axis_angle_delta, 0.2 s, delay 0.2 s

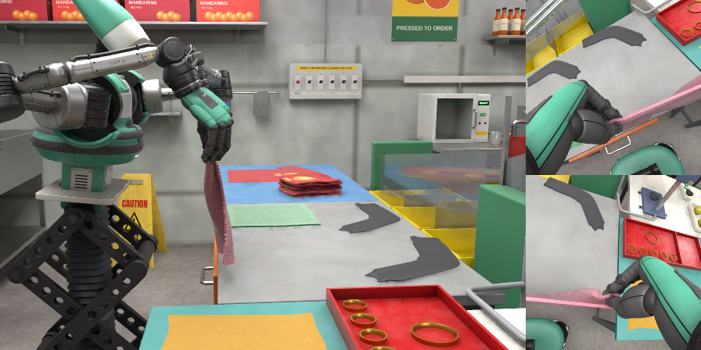R 323 -362 1088, -13 28 -95, 92 -33 -22, 0, tips 14 44 123, 23 50 126, 7 54 127, -12 47 122, -28 49 110. L 318 -139 1089, -20 -22 -95, -98 0 21, 0, tips 14 -40 125, 22 -51 126, 2 -48 126, -12 -47 122, -27 -49 110. Base. Camera 349 -1511 1240, 7 98 -17, 100 -7 0

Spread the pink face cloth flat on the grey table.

right position: -2.3 -0.3 -0.2; rotation: 0.00 0.99 0.16 3.0; thumb: 0.6 3.6 -2.2; index: -0.5 -2.4 -1.2; middle: -0.2 -1.6 -0.8; ring: 0.0 0.0 0.0; little: 0.0 0.1 0.0
left position: -2.3 0.2 -0.4; rotation: 0.17 0.99 0.00 3.0; gripper: 0.0; thumb: 0.6 -4.0 -2.2; index: -0.3 2.4 -1.2; middle: 0.4 1.1 -0.6; ring: 0.0 0.0 0.0; little: 0.0 0.0 0.0
base: 0.0 0.0 0.0
